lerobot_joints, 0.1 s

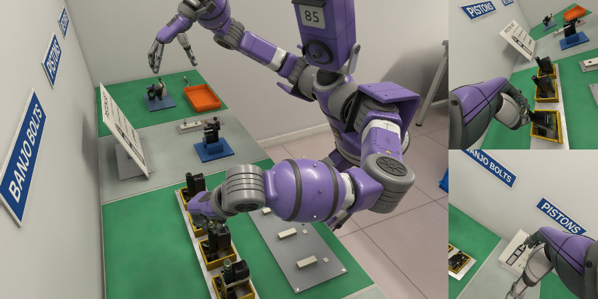R joints 154 27 -71 74 -101 103 -136, 586 -121 1182, 0 0 -100, 100 0 0, 96, tips 15 -12 123, 21 106 124, 4 106 125, -13 107 122. L joints 132 53 -84 67 115 -74 -44, 627 287 933, 0 0 -100, -55 84 0, 7, tips 15 -36 124, 25 -59 126, 6 -57 124, -11 -42 56. Torso joints 280. Base. Camera 733 726 1491, -26 -76 -59, -94 35 -4
{"right_j1.pos": 154.5, "right_j2.pos": 27.4, "right_j3.pos": -70.7, "right_j4.pos": 74.1, "right_j5.pos": -101.4, "right_j6.pos": 102.8, "right_j7.pos": -135.8, "right_grip.pos": 100, "right_thumb_x.pos": 14.9, "right_thumb_y.pos": -12.0, "right_thumb_z.pos": 123.1, "right_index_x.pos": 21.1, "right_index_y.pos": 105.6, "right_index_z.pos": 124.2, "right_middle_x.pos": 3.9, "right_middle_y.pos": 106.3, "right_middle_z.pos": 125.3, "right_ring_x.pos": -12.5, "right_ring_y.pos": 106.7, "right_ring_z.pos": 121.6, "left_j1.pos": 131.5, "left_j2.pos": 52.9, "left_j3.pos": -84.3, "left_j4.pos": 67.0, "left_j5.pos": 114.5, "left_j6.pos": -73.6, "left_j7.pos": -43.8, "left_grip.pos": 8, "left_thumb_x.pos": 14.6, "left_thumb_y.pos": -35.8, "left_thumb_z.pos": 123.9, "left_index_x.pos": 25.0, "left_index_y.pos": -59.3, "left_index_z.pos": 125.9, "left_middle_x.pos": 6.1, "left_middle_y.pos": -57.2, "left_middle_z.pos": 124.2, "left_ring_x.pos": -10.7, "left_ring_y.pos": -42.4, "left_ring_z.pos": 55.9, "t1.pos": 280.5, "forward.pos": 0.0, "left.pos": 0.0, "turn_left.pos": 0.0}

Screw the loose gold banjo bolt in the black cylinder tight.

{"right_j1.pos": 154.5, "right_j2.pos": 27.4, "right_j3.pos": -70.7, "right_j4.pos": 74.2, "right_j5.pos": -101.3, "right_j6.pos": 102.9, "right_j7.pos": -135.7, "right_grip.pos": 100, "right_thumb_x.pos": 14.9, "right_thumb_y.pos": -12.0, "right_thumb_z.pos": 123.1, "right_index_x.pos": 21.1, "right_index_y.pos": 105.6, "right_index_z.pos": 124.2, "right_middle_x.pos": 3.9, "right_middle_y.pos": 106.3, "right_middle_z.pos": 125.3, "right_ring_x.pos": -12.6, "right_ring_y.pos": 106.7, "right_ring_z.pos": 121.6, "left_j1.pos": 132.9, "left_j2.pos": 56.9, "left_j3.pos": -86.4, "left_j4.pos": 76.4, "left_j5.pos": 106.8, "left_j6.pos": -66.6, "left_j7.pos": -25.2, "left_grip.pos": 12, "left_thumb_x.pos": 14.6, "left_thumb_y.pos": -33.3, "left_thumb_z.pos": 123.9, "left_index_x.pos": 25.0, "left_index_y.pos": -61.2, "left_index_z.pos": 125.9, "left_middle_x.pos": 6.1, "left_middle_y.pos": -59.7, "left_middle_z.pos": 124.2, "left_ring_x.pos": -10.7, "left_ring_y.pos": -42.2, "left_ring_z.pos": 55.9, "t1.pos": 280.5, "forward.pos": 0.0, "left.pos": 0.1, "turn_left.pos": 0.0}
